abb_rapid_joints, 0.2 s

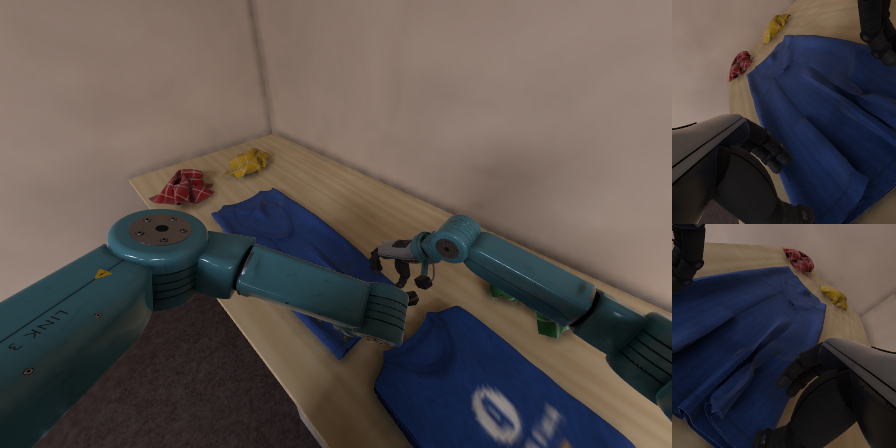R joints 60 36 -61 92 57 -56 4, 563 -128 841, 1 1 -100, 73 68 2, 50, tips 15 14 124, 21 79 125, 4 79 125. L joints 89 -2 -109 95 56 -104 144, 438 2 838, 1 1 -100, -73 -68 -2, 50, tips 15 -14 124, 21 -79 125, 4 -79 126. Torso joints 280. Base. Head 0 40. Camera 164 0 1344, 77 0 -64, 0 -100 0
T_ROB_R: MoveAbsJ [60.1,36.1,-61.1,91.6,57.4,-56.1,4.1], vmax, fine, tool0;
T_ROB_R: g_MoveTo 50.5;
T_ROB_R: Set_thumb [15.0,13.9,124.5];
T_ROB_R: Set_index [21.4,79.4,125.2];
T_ROB_R: Set_middle [3.9,79.4,125.2];
T_ROB_L: MoveAbsJ [89.3,-1.7,-108.9,95.2,56.3,-103.6,144.1], vmax, fine, tool0;
T_ROB_L: g_MoveTo 50.4;
T_ROB_L: Set_thumb [15.0,-13.9,124.5];
T_ROB_L: Set_index [21.1,-79.2,125.1];
T_ROB_L: Set_middle [3.9,-79.4,125.7];
Set_torso [279.5];
Set_base [0.0,0.0,0.0];
Set_head [-0.1,40.0];

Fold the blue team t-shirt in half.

T_ROB_R: MoveAbsJ [59.2,36.0,-61.2,90.9,57.2,-54.8,3.6], vmax, fine, tool0;
T_ROB_R: g_MoveTo 56.2;
T_ROB_R: Set_thumb [14.9,11.1,124.5];
T_ROB_R: Set_index [21.4,82.2,125.2];
T_ROB_R: Set_middle [3.9,81.6,125.0];
T_ROB_L: MoveAbsJ [88.3,-1.8,-109.3,94.5,55.4,-103.1,143.7], vmax, fine, tool0;
T_ROB_L: g_MoveTo 56.0;
T_ROB_L: Set_thumb [15.2,-12.0,124.5];
T_ROB_L: Set_index [21.1,-81.4,125.1];
T_ROB_L: Set_middle [3.9,-82.2,125.7];
